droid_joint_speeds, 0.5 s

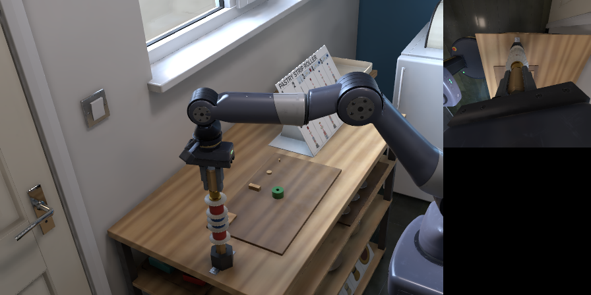R joints -28 49 37 0 94 -79, 582 282 271, 0 0 -100, 96 30 0, 24. Torso joints 482. Base. Camera -26 1044 984, 51 -68 -53, -83 -55 -9

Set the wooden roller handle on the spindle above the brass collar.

[0.00, 0.00, 0.00, 0.00, 0.01, 1.47, 1.00, 0.000, 0.000, 0.000, 0.000]
